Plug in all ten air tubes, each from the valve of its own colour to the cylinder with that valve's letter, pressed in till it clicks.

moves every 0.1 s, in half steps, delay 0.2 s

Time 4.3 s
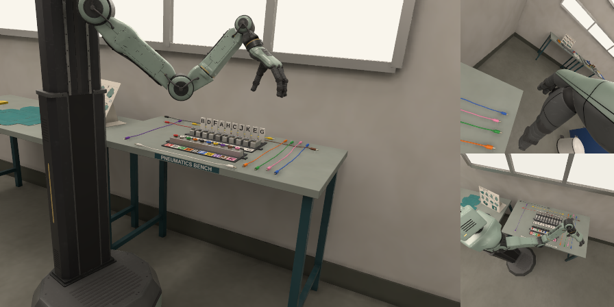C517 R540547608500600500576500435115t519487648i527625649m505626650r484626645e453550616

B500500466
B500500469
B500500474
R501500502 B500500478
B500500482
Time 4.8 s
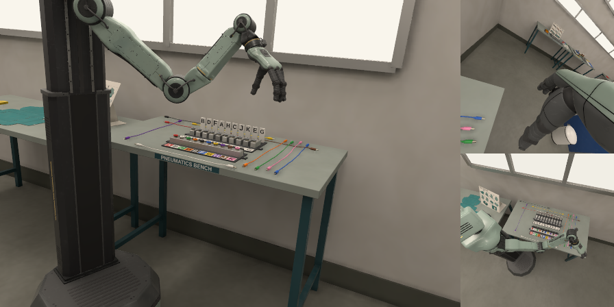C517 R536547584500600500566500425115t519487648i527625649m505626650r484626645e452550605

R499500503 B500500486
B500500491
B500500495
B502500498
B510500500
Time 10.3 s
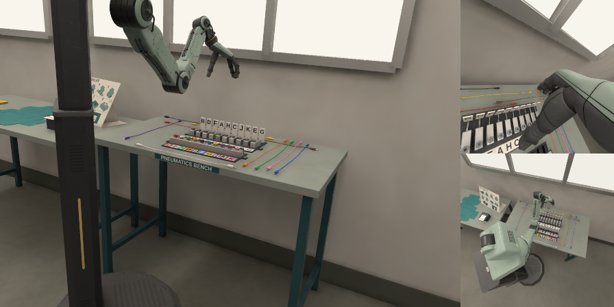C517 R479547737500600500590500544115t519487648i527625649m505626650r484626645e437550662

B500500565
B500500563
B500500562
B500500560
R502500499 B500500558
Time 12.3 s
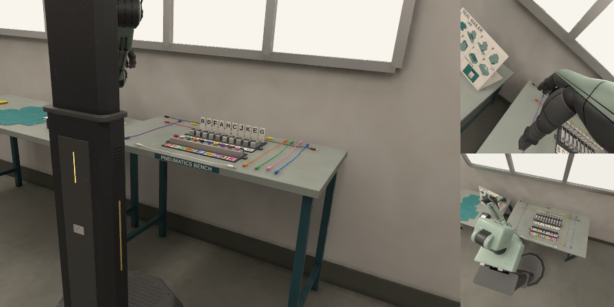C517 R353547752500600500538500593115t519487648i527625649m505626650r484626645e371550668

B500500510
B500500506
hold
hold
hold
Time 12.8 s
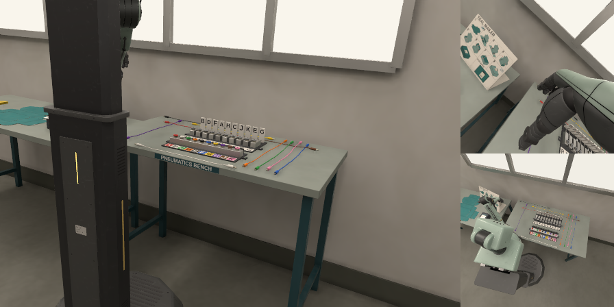C517 R347547751500600500534500594115t519487648i527625649m505626650r484626645e368550667

Rm500499500
Ri498500500m500482499r500490501
Ri495500500m500452485r500456495
Ri493500499m502436458r502427464
Rm503450445r503438441
Rm503477458r503470447
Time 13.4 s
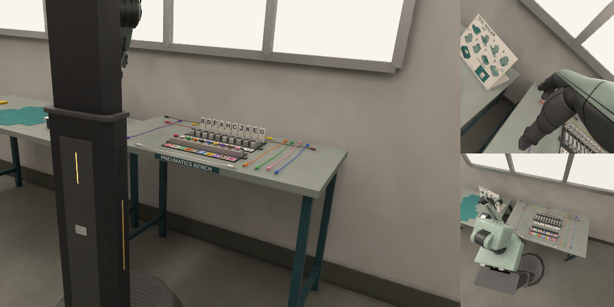C517 R347547751500600500534500594094t519487648i523625649m505576633r484578637e368550667

Rr501494472
Rm500499494r500500489
Rr500501494
hold
Ri500498501r500500499
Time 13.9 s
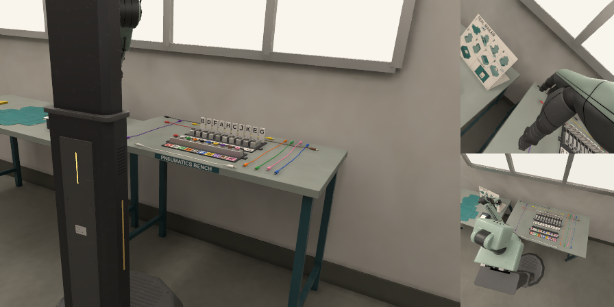C517 R347547751500600500534500594083t520487647i520625648m508553590r486548581e368550667

R506488501503500501500t500504501i500490502
R512472504507500503500t500507501i500486501
R533470509508500504500t500510501i500486501
R558480514506500505500t500510500i500489500
R581494520503502505500t500510500i500490499
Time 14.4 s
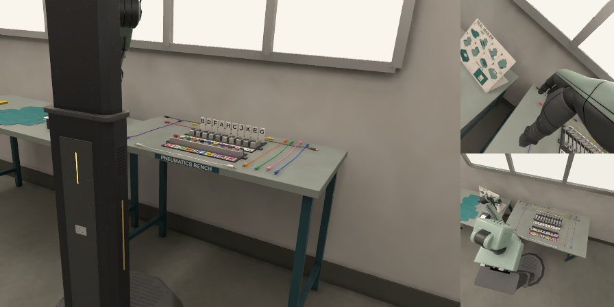C517 R350542752498600504534497594069t520494649i520611650m508553590r486548580e370550668

R595506522502502506500t500510500i500490493
R609516525502504506500t500510499i500490487
R619522526502504506500t500510495i502491483
R623524528502504506500t500511488i502491487
R626528528501504504500t502511483i502491494
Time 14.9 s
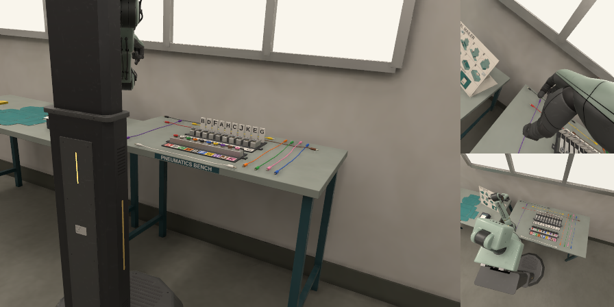C517 R381545759492599507537497593040t520513646i521591634m508553590r486548580e387554670

R627528527501506504500t502509485i501490498
R626528526501506504500t501509491i500495500
R626528526502504506500t500509497i500495500
R626530526503504505500t500509499i500496500
R624528522503506505500
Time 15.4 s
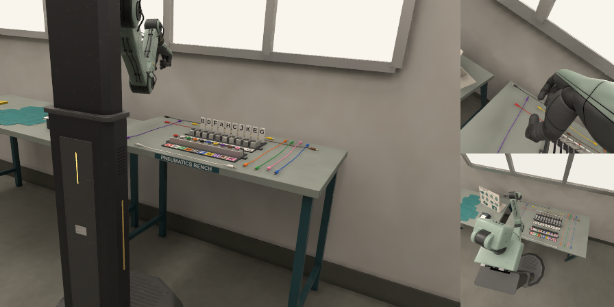C517 R413552766487599507541499591021t522527629i523581631m508553590r486548580e408555670

R618526521503506508500t500502500
R607524522504504507500t500501500
R594522518503504505500t500502500
R579520517503504505500t501501499i501497499m500500499r500500499
R566516516503502505500t501505498i501493497m500500496r500500497
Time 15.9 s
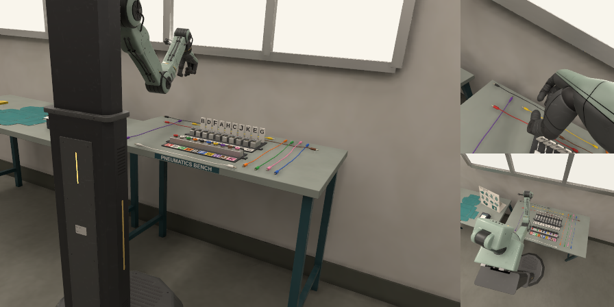C517 R444559772481598509544500590013t522533629i523578630m508553590r486548580e425553670

R544510511502502503500t500501500i500501500m500499500r500501500
R518502505m500500501r500500501
Ri499504502
hold
R497500499
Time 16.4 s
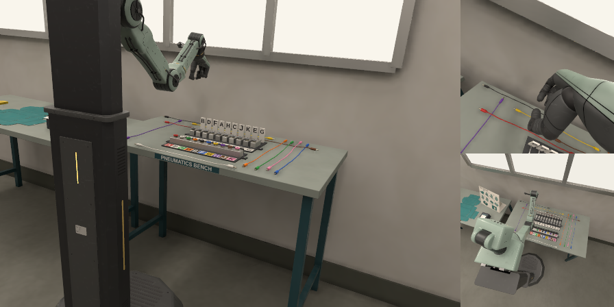C517 R454562775478597511546500589011t522535628i523578631m508553589r486548580e431550670

hold
hold
hold
R497500499
hold
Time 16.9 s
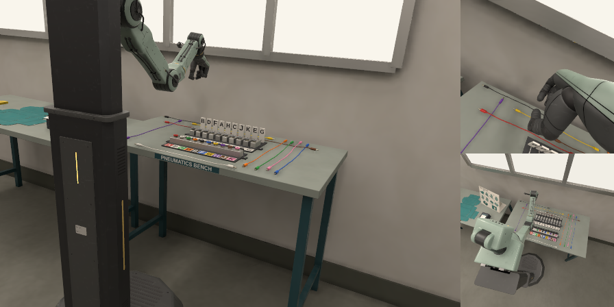C517 R454562775479597511546500589011t522535628i523578631m508553589r486548580e430550670

hold
hold
R500504500
R500512500e500510500
R500522500e501524502
R500534500e501534502
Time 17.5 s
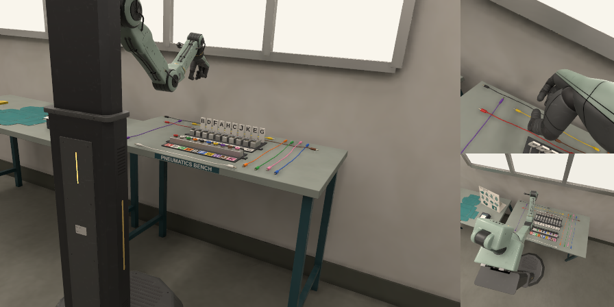C517 R454563775479597511546500589011t522535628i523578631m508553589r486548580e430552670

R500542500e500540500
R500550500e501544497
R500548500e501544497
R500542500e500540500
R500538500e500538500
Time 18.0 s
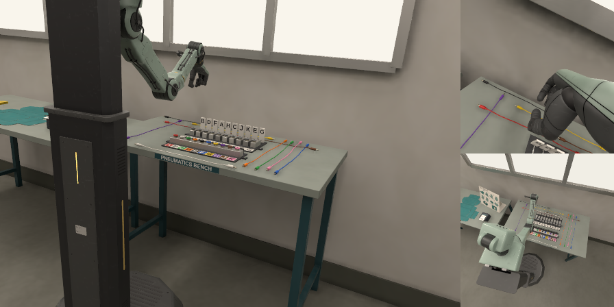C517 R454575775479597511546500589011t522535628i523578631m508553589r486548580e430563669

R500536500e500538500
R500538500e500540500
R500540500e500540500
R500542500e500540500
R500538500e500540500
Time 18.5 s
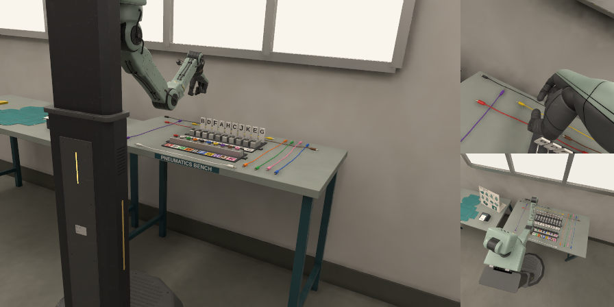C517 R454587775479597511546500589011t522535628i523578631m508553589r486548580e430574669

R499538498e501540502
R499540498e500540500
R500540500e500540500
R500540500e501540502
R500540500e500540500
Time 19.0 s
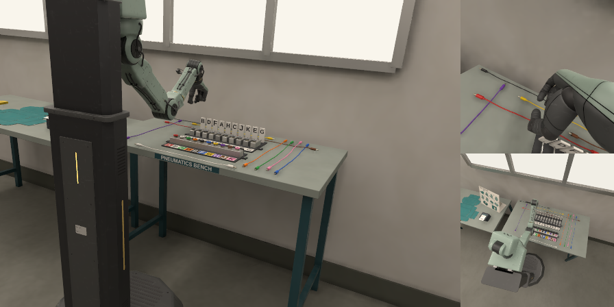C517 R454598775479597511546500589011t522535628i523578631m508553589r486548580e430585669

R500538500e500538500
R500536500e501536502
R500532500e501536502
R500522500e503532505
R500512500
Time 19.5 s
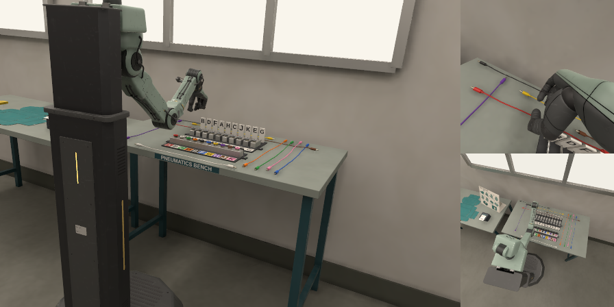C517 R454609775479597511546500589011t522535628i523578631m508553589r486548580e430596670

hold
hold
hold
hold
R506504513
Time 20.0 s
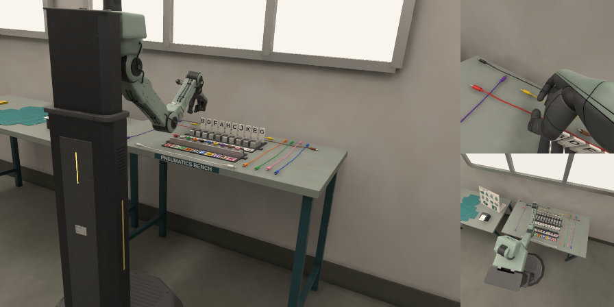C517 R454609775479597511546500589011t522535628i523578631m508553589r486548580e430598670

R512506525
R520510540
R525516551
R529522557
R530530559
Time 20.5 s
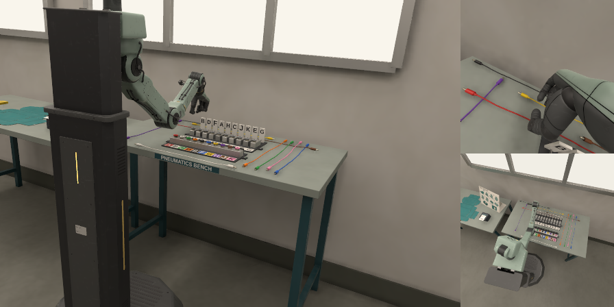C517 R458612783478597510545501589011t522535628i523578631m508553589r486548580e432592675

R524538549503500501500
R518544534
R511540517
R504528507
R501518502
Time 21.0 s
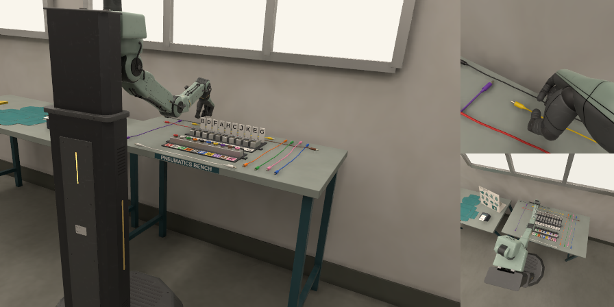C517 R464622795478597510545501589011t522535628i523578631m508553589r486548580e436581680

R500510500
hold
R500502500
hold
hold
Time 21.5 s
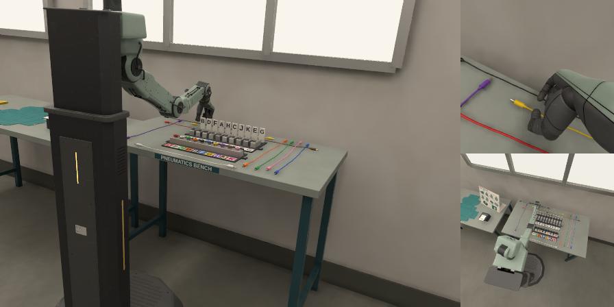C517 R464625795478597511545500589011t522535628i523578631m508553589r486548580e435582680

hold
R486508507
R472518516499500498500
R467520520
R469518519
R477522513500500500500
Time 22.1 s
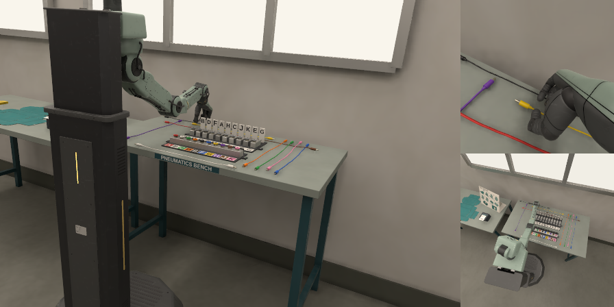C517 R459628798479597511545500589011t522535628i523578631m508553589r486548580e433581682

R487524506i500499500
R494520502t500501500
R497512499i500498500
Rt500505500i501495500
R500502500t500504500i501495500
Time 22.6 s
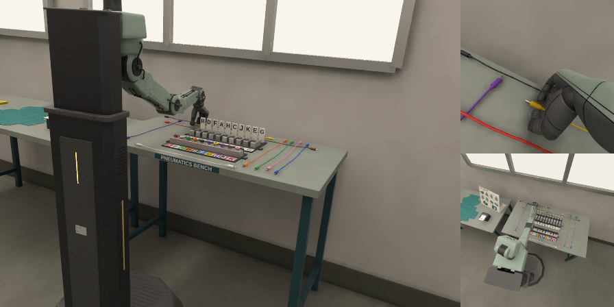C517 R455633800479597510545500589010t522536628i523577631m508553589r486548580e431580683

Ri501495500
Ri500495500
Rt500501500i500495500
Rt500502500i500495500
Rt500503500i500499500
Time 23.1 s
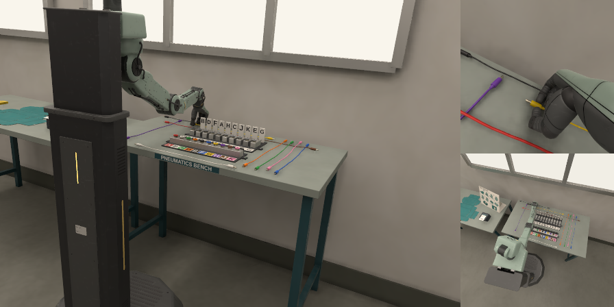C517 R455633800479597511545500589002t522540628i524570631m508553589r486548580e431580683

Rt500505498i501495497m500500499r500500499
Rt501511494i502489493m500500496r500500496
R500500500t502516491i503483489
R500494500i503485491m500500496r500500496
R500486500t503516492i503484491m500500496r500500497
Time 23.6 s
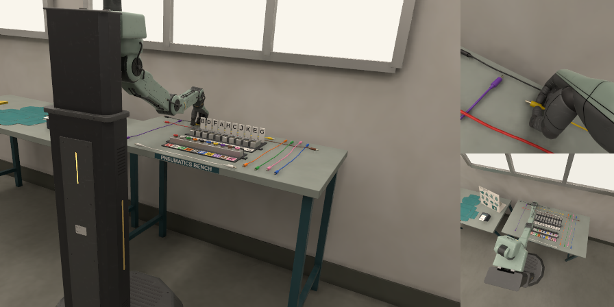C517 R455633800479597510545500589000t522542627i525567629m508553586r486548577e431580683

R500476500t502513494i500488494m500500496r500500497
R502466499t501508497i500492497m500500496r500501497
R507456496498500497500t501507497i501493497m500500496r500501497
R512450492497500492500t502507497r500501497
R515442490494498485500t502508496i502492495m500500497r500501497
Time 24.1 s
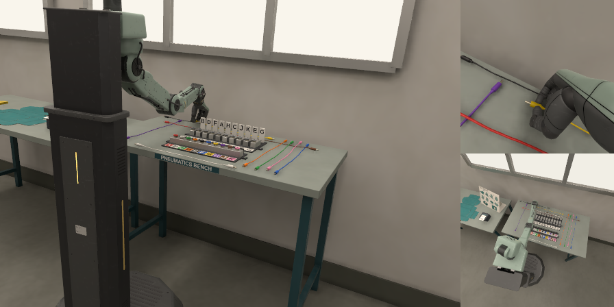C517 R457624799481598510545500589000t522542628i525567631m508553579r486549571e431580683

R515434487490496475500t502509496i502491495m500501497r500501497
R518424488489496466500t502510495i502489494r500501498
R520416487489496462500t502512494i502488493r500502498
R522408483486496459500t502514493i503486492
R524404481485496457500t502516492i503485490
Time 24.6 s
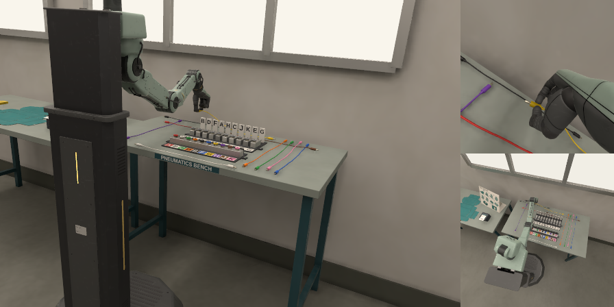C517 R462606795505600503542496590000t523542628i525566631m508554576r486551568e428577686

R528396481486496459500i503484490
R530392477486498459500t503518491i504483489
R535388474485498457500
R537388473485498460500
R542392469486500461500
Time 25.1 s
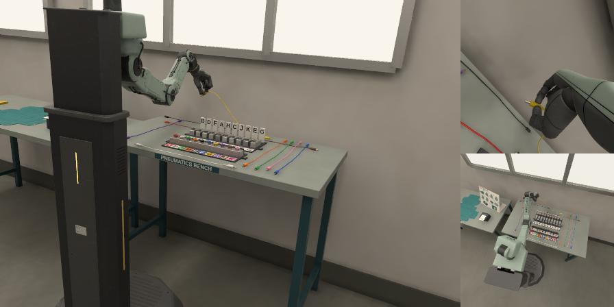C517 R473574788546588490537491593000t523543628i525567631m508554576r486552567e424569691

R547394466487500460500
R550398464486500461500
R553400461486500461500
R557404459487500463500
R558408458487500463500
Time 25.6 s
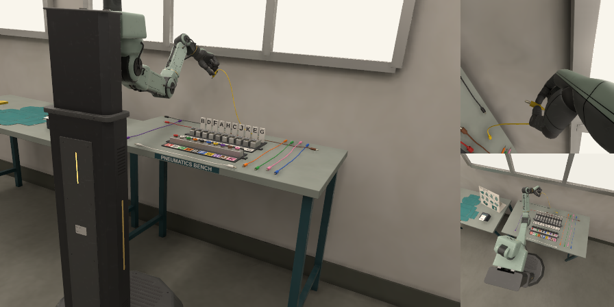C517 R488545777574564481533490594000t523543628i525567631m508554576r486552567e424562693

R561410454486502461500
R559416455487502463500
R556422457488502465500
R554428458488502467500
R550434464489502473500
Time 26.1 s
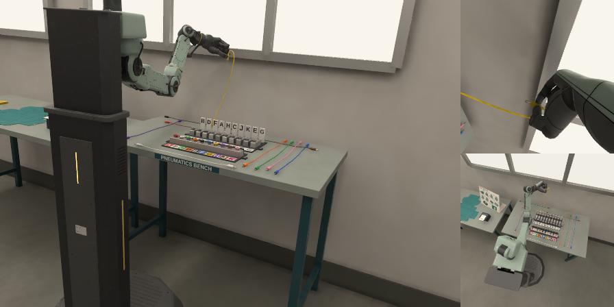C517 R504521766590536475531490595000t523543628i525567631m508554576r486552567e429560692

R547438466493502478500
R541444467494500485500
R537450470496500491500
R533456473
R529460478501500497500
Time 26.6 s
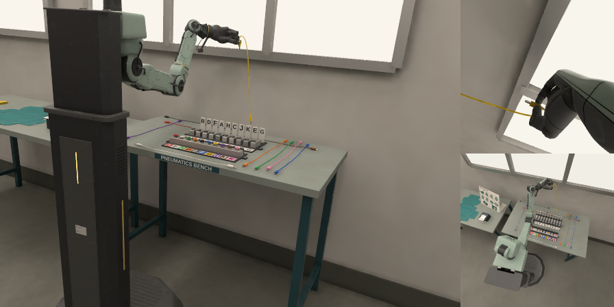C517 R516504756594517472530492595000t523543628i525567631m508554576r486552567e436558691

R522468483
R517474486500500500500
R510484493
R503496498
hold
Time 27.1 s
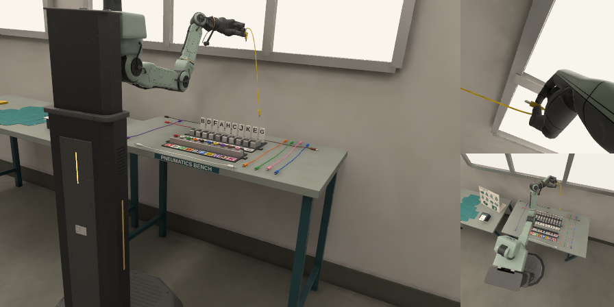C517 R522496752594517472530492595000t523543628i525567631m508554576r486552567e440553690

hold
hold
B499500501
B493500501
B482500500
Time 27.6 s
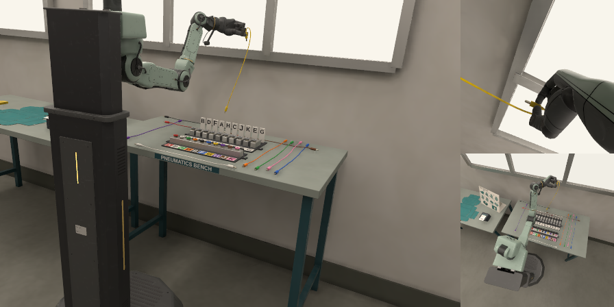C517 R522496752595517472530492595000t523543628i525567631m508554576r486552567e440553690

B470500500
B460500500
B453500500
B448500500
B446500500
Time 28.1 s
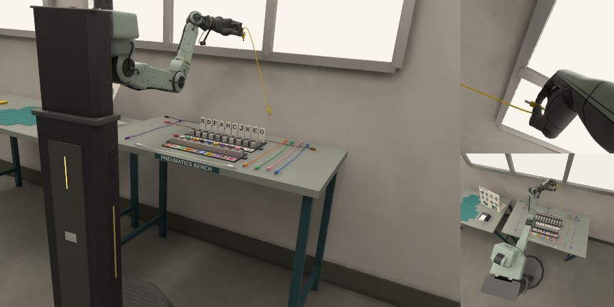C517 R516496735594517472530492595000t523543628i525567631m508554576r486552567e434553674

B447500501
B450500501
B456500500
B465500500
B475500500
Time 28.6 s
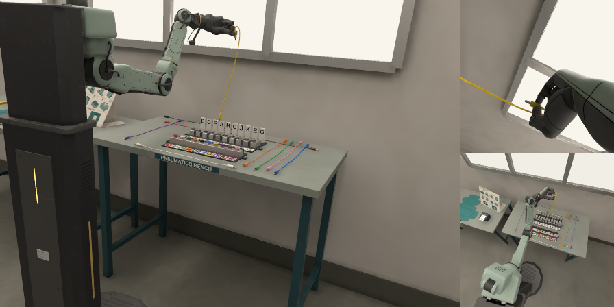C517 R505496706595517472529492595000t523543628i525567631m508554576r486552567e424553647

B487500500
hold
hold
B500500500
hold
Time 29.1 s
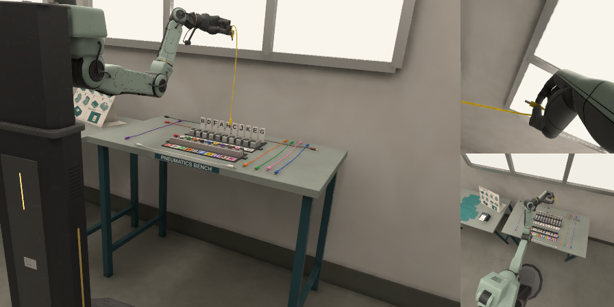C517 R504496703595517472529492595000t523543628i525567631m508554576r486552567e422553641

R496496491
R495498482500502500500
R493502476500504500500
R489504466501506497500
R487500456501508497500
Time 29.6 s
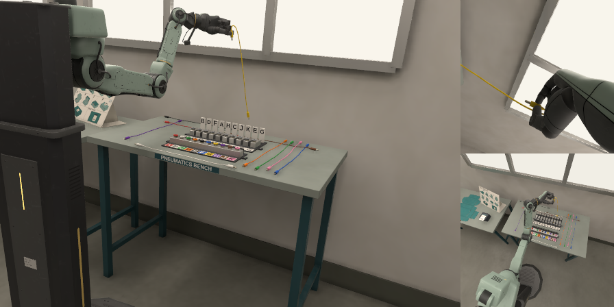C517 R503496699594517471531492595000t523543628i525567631m508554576r486552567e422555640

R485498450502510499500
R483500444502510499500
R482502437499512498500
R479502430499512498500
R478502421502514499500
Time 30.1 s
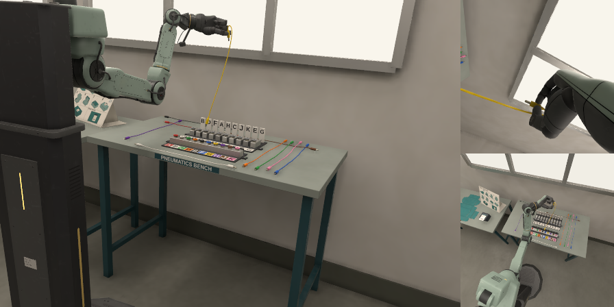C517 R498496684592515463538490592000t523543628i525567631m508554576r486552567e420562639

R476502415502514499500
R473500407502514499500
R471502401502516499500
R469502393502516499500
R466502385502516499500
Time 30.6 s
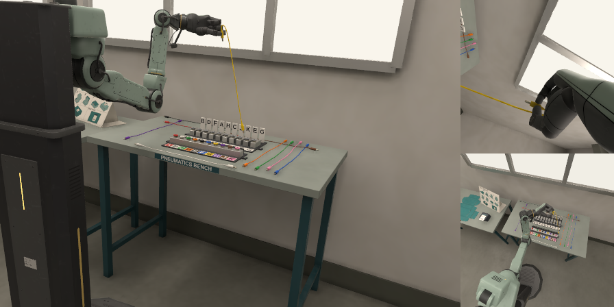C517 R491497659587514454548488587000t523543628i525567631m508554576r486552567e418570636

R466502378502518499500
R466506378502518499500
R467518380503516501500
R469540390501516502500
R476576415501516504500
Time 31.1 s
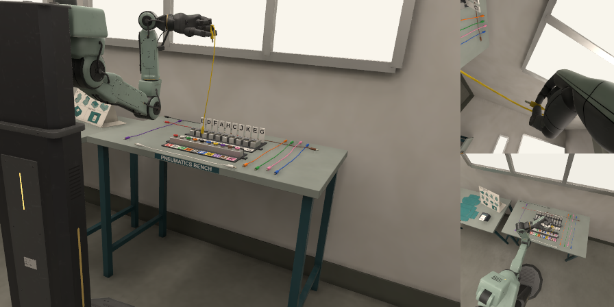C517 R481499625581514443559485580000t523543628i525567631m508554576r486552567e417577633

R485604445501514504500
R492616474499512506500
R498616494497512507500
R500610500497510507500
R500604500498508504500
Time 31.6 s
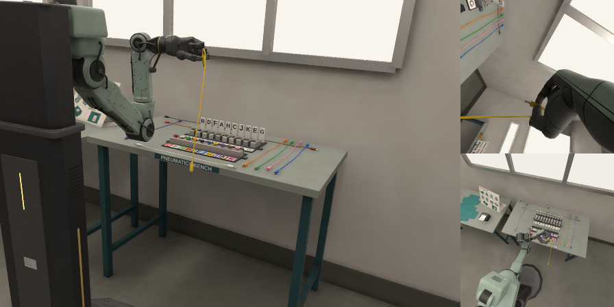C517 R477530611573517433568488572000t523543628i525567631m508554576r486552567e411601617

R500594500498506504500
R501586502498506504500
R501580502499506503500
R502570511499500503500
R508552536499486503500t502517491i504482488
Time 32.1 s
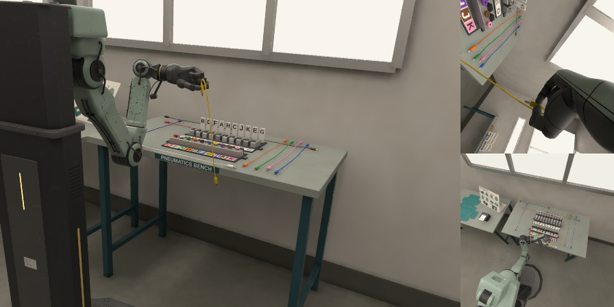C517 R477553611569517429573491568000t523543628i525567631m508554576r486552567e403619597

R513542561498474501500t501514493i503484490
R518542577499470503500t501513494i503485491
R522548589499466503500t501515492i503483489
R526552599498464504500t502517491i503482488
R526558603498466504500i503482488
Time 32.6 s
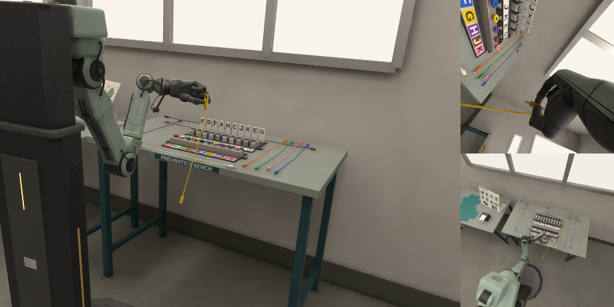C517 R481567629582518446556493583000t523542628i526566631m508554576r486552567e400624588

R526562606501466504500
R526566603501466504500
R525568597499466506500
R523572584499468506500
R518574565499468503500
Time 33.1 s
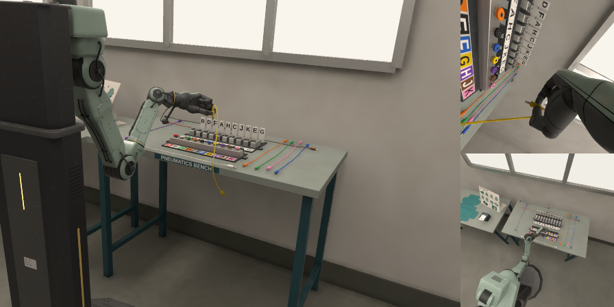C517 R489585659594521472529497596000t523543628i525566631m508554576r486552567e401625585

R513574547501470502500
R509568528502472503500
R505558514502476503500
R502544503501482502500
R502530499500488500500t502514493i503485490
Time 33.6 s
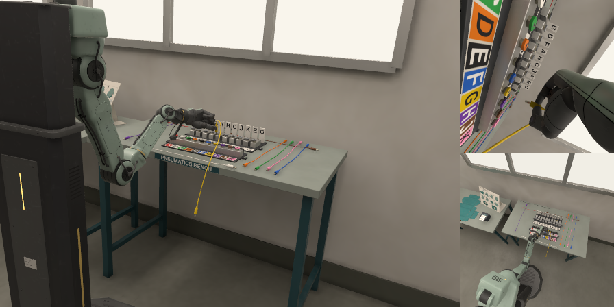C517 R492605671597524496505497600000t523543628i525566631m508554576r486552567e400628577

R502518499500492500500t501510496i502489493m500501499
R500508500t501507497i502491494
R500502500
hold
hold
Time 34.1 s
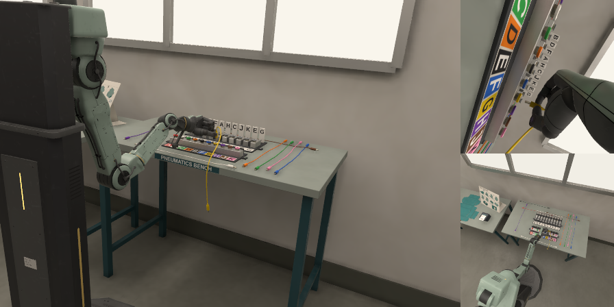C517 R492609671597524502498497600000t523542629i525566631m508555575r486552567e399629573

hold
hold
R502498499
hold
hold
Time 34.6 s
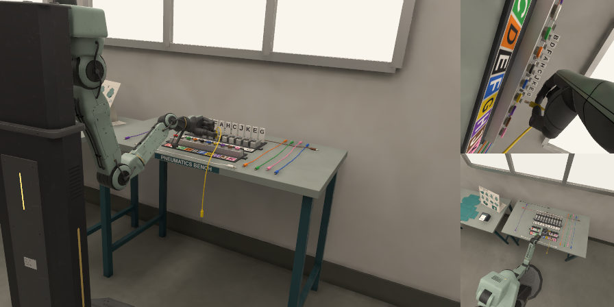C517 R492609671597524502498497600000t523542629i526566631m508555575r486552567e400629573

hold
R498508501501500502500
R498514501503500505500
R497514499
R499510498
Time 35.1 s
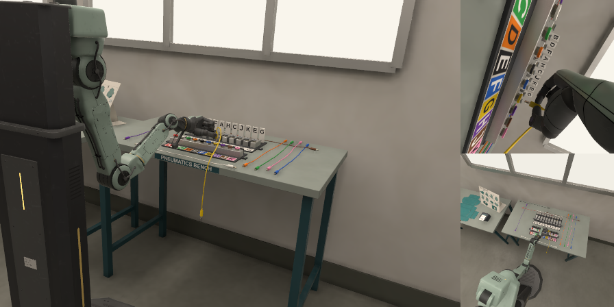C517 R492611671597526503499496600000t523542629i526566631m508555575r486552567e399629573

R500508500
R500506500
R500504500
R500504500
R500502500
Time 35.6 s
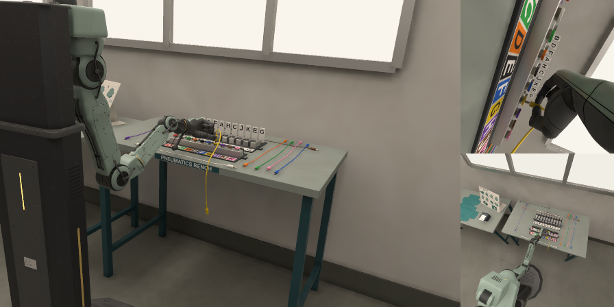C517 R492613671596526503499495600000t523542629i526566631m508555575r486552567e399629572

Rt501509496i501490494m500499501
Rt501511495i501489493
Rt501508497i501491495
hold
hold
